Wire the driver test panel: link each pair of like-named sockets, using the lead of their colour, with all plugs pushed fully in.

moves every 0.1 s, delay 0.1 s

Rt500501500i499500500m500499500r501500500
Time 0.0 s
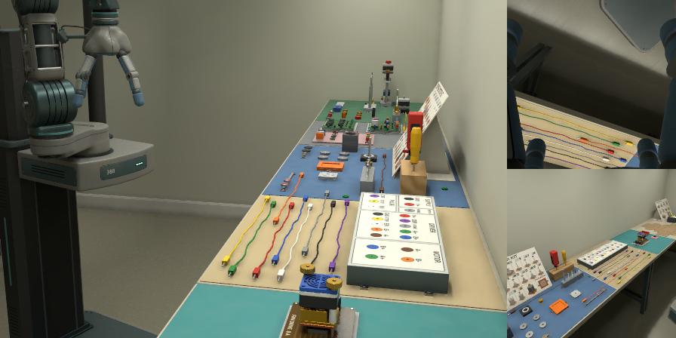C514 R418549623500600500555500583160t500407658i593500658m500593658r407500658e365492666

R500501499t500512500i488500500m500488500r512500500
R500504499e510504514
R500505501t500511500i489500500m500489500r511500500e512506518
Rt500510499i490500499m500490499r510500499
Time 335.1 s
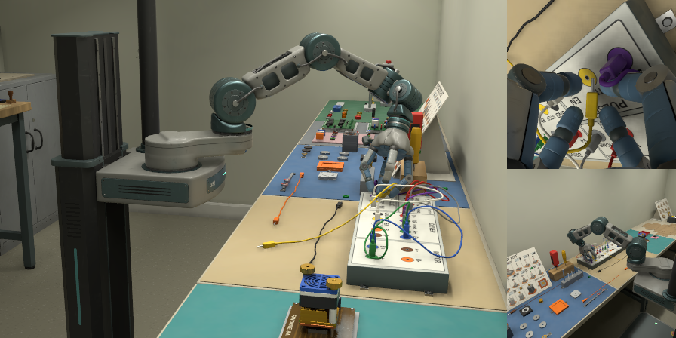C514 R585611650472586456596522483032t500474658i525500658m500525658r474500657e545527685

Rt500505500i495500500m500494500r505500500
Rt500505500
Rt500505500i495500500m500494500r505500500
Rt500505500i495500500m500494500r505500500
Rt500505500i495500500m500499500r501500500
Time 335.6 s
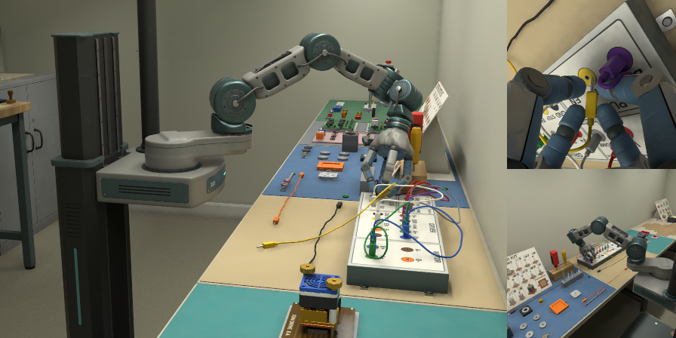C514 R585611651473586456596522483020t500480658i520500658m500520658r479500658e545527685

Rt500506500i495500500m500500499
Rt500506500i495500500r500500499
Rt500506500i494500500r500500499
Rt500506500i494500500
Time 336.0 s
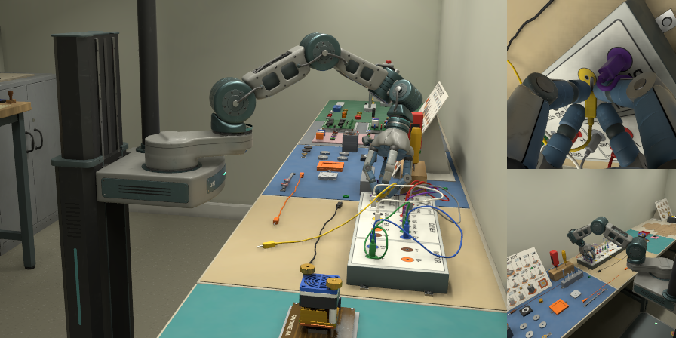C514 R585611651473585456596522483014t500487658i515500658m500520658r478500658e545527685

Rt500506500i494500500
Rt500506500i493500499
Rt500507499i492500499
Rt500508498i491500498
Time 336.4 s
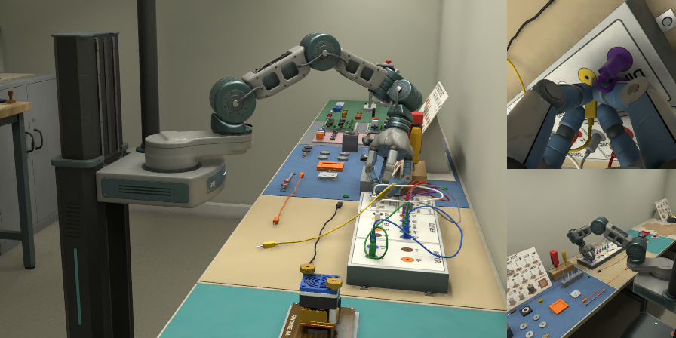C514 R585611651472585456596522483010t500491659i512500660m500520658r478500658e545527685

Rt500506497i493500497m500498499r502500499
Rt500513492i481500489m500486493r514500494
Rt500521487i470500480m500475486r525500487
Rt500525484i464500475m500470482r530500483
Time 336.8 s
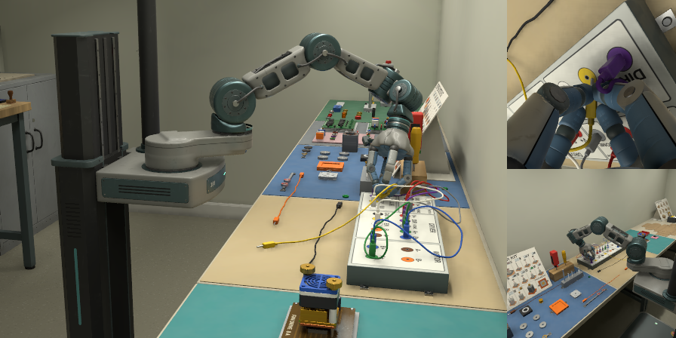C514 R585611651472585456596522483006t500493659i511500660m500518657r480500657e545527685

Rt500524485
R500501499
hold
hold
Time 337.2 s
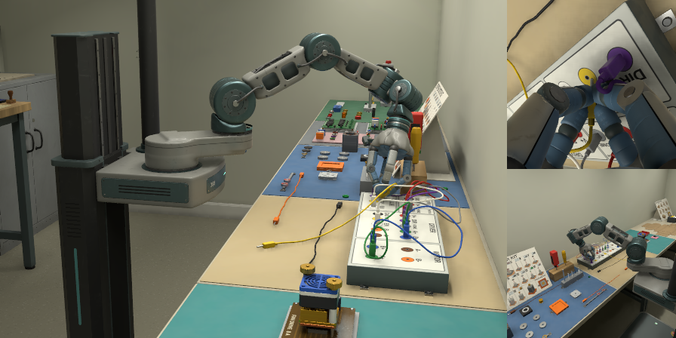C514 R585611651472585456596522483004t500494659i510500660m500517656r482500656e545527685

hold
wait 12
R502498499
R505494499
R507489499t500520488i470500481m500477487r522500488
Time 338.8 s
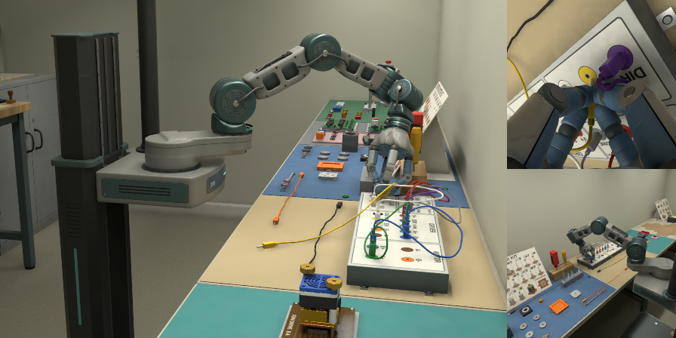C514 R586610650472585456596522483004t500494659i510500660m500517656r482500656e546528685

R508486498t500518489i474500483m500480489r519500490
R508487496501497499500t500519488i471500481m500478487r521500488e501500483
R501495497503493497500t500521486i468500478m500475485r524500486e483467471
R493498499505492496500t500519489i471500481m500478488r521500488e472456469
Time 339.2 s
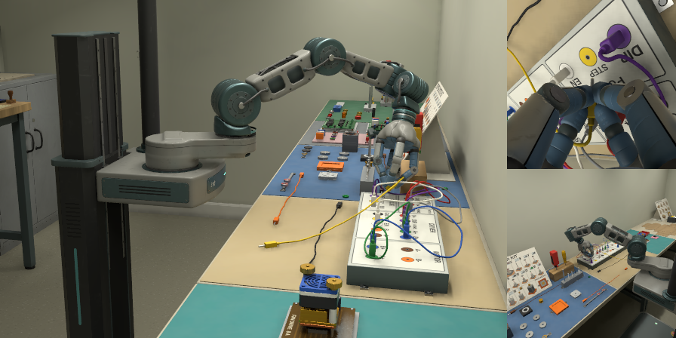C514 R589605649477587456597520488004t500494658i511500660m500517656r482500656e545524678

R491499501506490495500t500521487i468500478m500475485r525500485
R494499501507487494500t500523485i465500475m500472483r527500483
R494498499508486493500
R493497498508486492500
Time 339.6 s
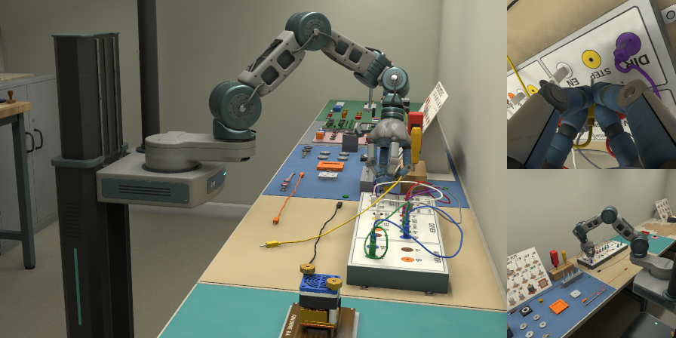C514 R586605649492592461599512507003t500494658i510500660m500517656r482500656e532510668

R494498498508486493500
R495499498508486493500
R495499498508486493500
R495498498508486493500
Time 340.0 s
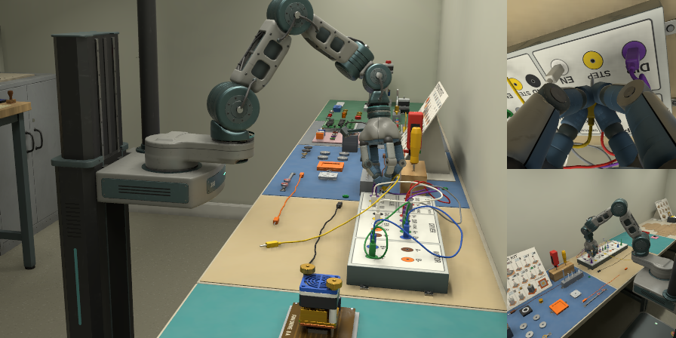C514 R584605649509595472596499529003t500494658i510500660m500517657r482500656e521501658

R495498497508485493500
R495499497508485493500
R495499497508486493500
R496499497507486493500
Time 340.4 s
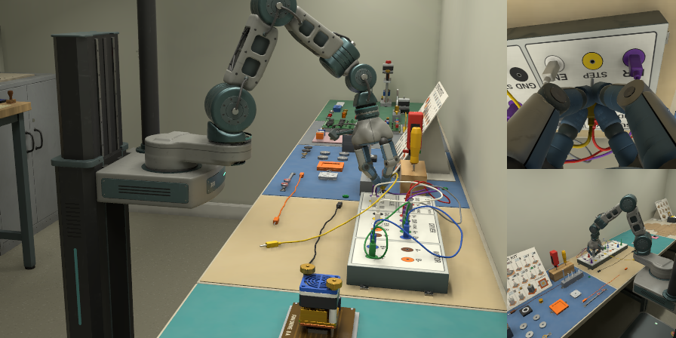C514 R582604648524596486587485548003t500494658i510500660m500517657r482500656e511497649

R496500498506489494500
R498500499t500517489i473500482m500479488r520500489
Rt500517490i473500483m500480489r519500490
hold
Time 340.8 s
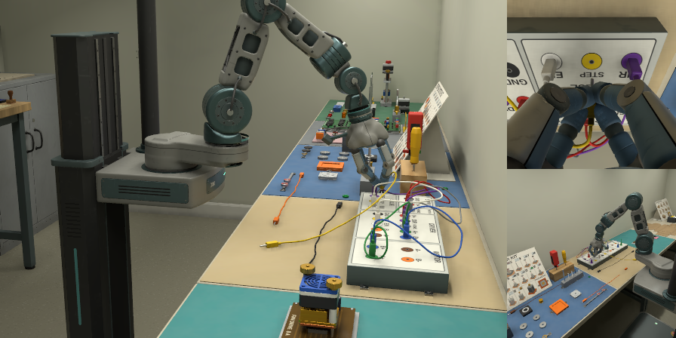C514 R581604648530595494580478555003t500494658i511500660m500517657r482500657e507496645

R500500499
hold
R499501500500500499500
R496503501499500495500
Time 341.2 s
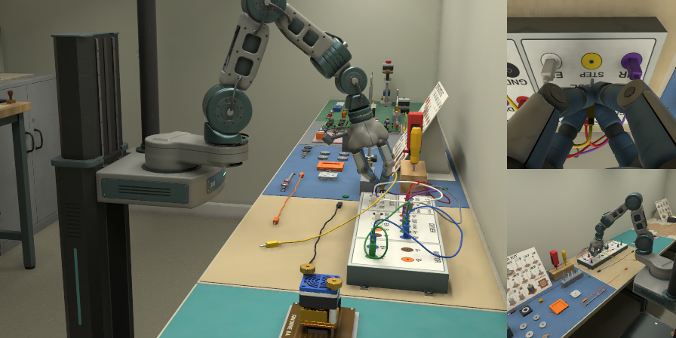C514 R581604648531595494580478555004t500494659i511500660m500517657r482500657e507496645

R492506501498500491500
R490507502497499488500
R490507501497500488500e491498500
R491507502497500488500e495500500
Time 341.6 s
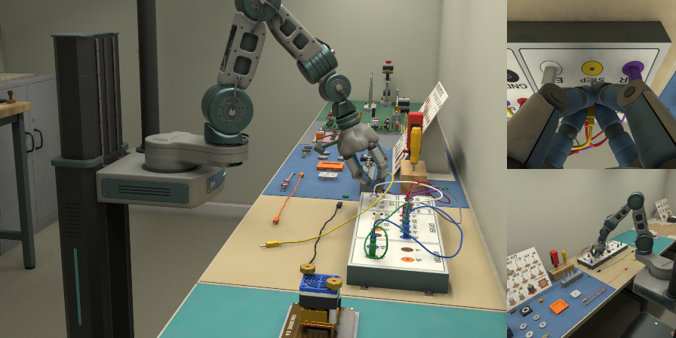C514 R578607648545589490576467556004t500494658i511500660m500517657r482500657e503495646

R491507501498500489500e498501503
R495504501499500493500e499501504
Re500501502
hold
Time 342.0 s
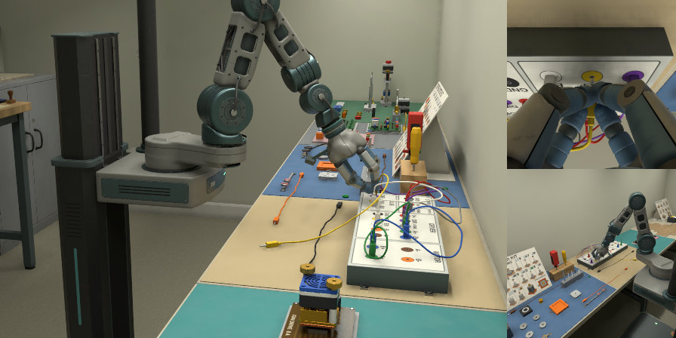C514 R576609649554583489572460557003t500494658i511500660m500517657r482500657e502495647

R500500500
R499501500499500499500
R496504501498500494500m499480489
R493506502497500488500m499480489r520499489
